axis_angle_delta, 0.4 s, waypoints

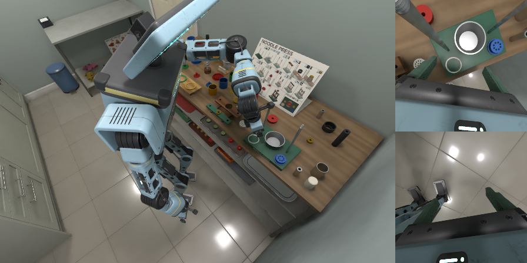R 118 -300 393, 0 0 -100, -2 -100 0, 110. L 508 -20 980, 38 10 -92, 21 -98 -2, 108. Base. Camera 343 -586 1716, -14 58 -80, 99 14 -8

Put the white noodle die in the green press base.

right position: 0.0 0.0 0.0
left position: -4.2 8.9 0.2; rotation: -0.01 0.19 -0.98 24.4
base: 0.0 0.0 0.0
